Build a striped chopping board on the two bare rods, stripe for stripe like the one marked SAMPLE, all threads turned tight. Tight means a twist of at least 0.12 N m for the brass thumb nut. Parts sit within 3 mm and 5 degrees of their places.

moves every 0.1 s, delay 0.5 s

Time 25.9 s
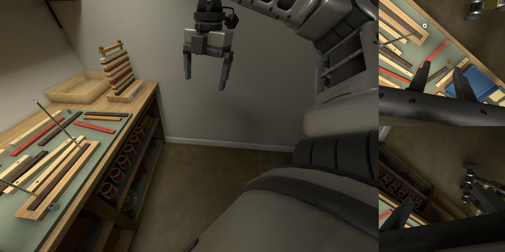C543 R508542339500600500578500438110e575508324 L387542251500600499535499406043e381509183 E464543

R499500500 L500500499 B500500458
B500500465
B500500471
B500500478
B500500485
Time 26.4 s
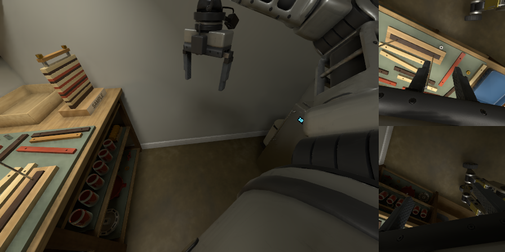C543 R508542339500600500578500438110e575508324 L387542251500600499535499406043e381509183 E464543

R499500500 L499500499 B500500493
B503500498
B511500500
R499500501500499500500 B522500500
L499501502500500500500 B534500500
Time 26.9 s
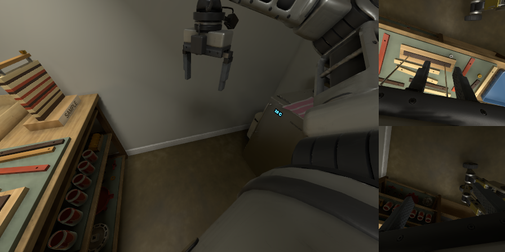C543 R508542339500600500578500438110e575508323 L387542251500600499535499406043e381509183 E464543

B544500500
R499501501 B552500500
B558500500
B563500500
B565500500
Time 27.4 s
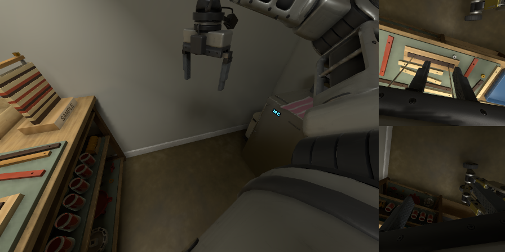C543 R507542339500600500579500438110e574508324 L387542250500600500535500406043e381510183 E464543

B564500500
B561500500
B557500500
B550500500
B542500500
